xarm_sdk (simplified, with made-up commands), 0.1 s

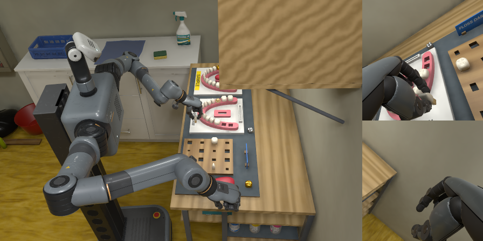R 539 -430 330, 0 -1 -100, 100 -1 0, 13, tips 17 26 123, 25 66 125, 6 44 75, -13 40 67. L 454 221 128, 0 0 -100, -99 -17 0, 1, tips 16 -34 123, 25 -59 125, 6 -45 64, -13 -42 57. Camera 473 -1008 1270, -6 73 -69, 100 -1 -9
right.set_servo_cartesian([539.5, -429.5, 330.3, -179.8, 0.4, 89.7])
right.set_gripper_position(112)
right.move_thumb(16.6, 26.0, 123.3)
right.move_index(25.3, 66.5, 125.2)
right.move_middle(5.6, 43.9, 74.7)
right.move_ring(-13.1, 40.4, 66.8)
left.set_servo_cartesian([453.6, 221.4, 127.7, -179.8, -0.3, -80.3])
left.set_gripper_position(12)
left.move_thumb(16.3, -34.0, 123.2)
left.move_index(24.6, -59.0, 124.7)
left.move_middle(5.6, -44.7, 64.1)
left.move_ring(-13.5, -42.2, 57.1)

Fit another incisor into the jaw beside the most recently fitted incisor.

right.set_servo_cartesian([539.9, -428.4, 330.1, -179.7, 0.5, 89.6])
right.set_gripper_position(115)
right.move_thumb(16.8, 25.3, 123.4)
right.move_index(25.4, 66.5, 125.2)
right.move_middle(5.6, 43.2, 74.3)
right.move_ring(-13.1, 40.4, 66.9)
left.set_servo_cartesian([468.5, 281.3, 127.6, -179.3, 0.1, -81.6])
left.set_gripper_position(0)
left.move_thumb(17.9, -43.6, 121.0)
left.move_index(23.6, -49.8, 121.6)
left.move_middle(5.6, -44.7, 64.0)
left.move_ring(-13.4, -42.2, 57.0)
